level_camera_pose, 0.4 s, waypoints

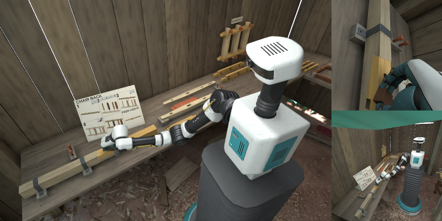R -380 909 731, -1 94 35, -100 0 -2, 21, tips 15 28 124, 24 64 125, 6 64 126, -10 40 66, -22 39 59. Base. Camera 1019, -4 65 76, 100 6 0
R405727433499594535400500498021t500500500i500500500m500500500r500500500l500500500 B500500500

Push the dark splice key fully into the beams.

R405725432499594535400500498004t503534486i498484494m499483492r500500495l501501496
